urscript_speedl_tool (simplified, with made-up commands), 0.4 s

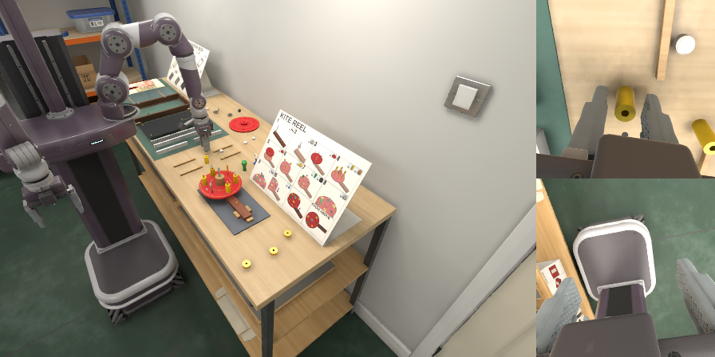R -630 656 617, 0 100 0, -81 0 -59, 94. L -282 728 1115, 1 100 0, 45 0 -89, 34. Base. Camera 755, 0 64 77, 100 0 0

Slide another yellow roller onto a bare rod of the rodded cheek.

right: speedl(in_tool([0.000, 0.000, 0.000, 0.00, 0.00, 0.00]), a=5)
right: rq_move(0)
left: speedl(in_tool([0.000, 0.000, 0.000, 0.00, 0.00, 0.00]), a=5)
left: rq_move(254)
set_base([0.000, 0.000, 0.000])
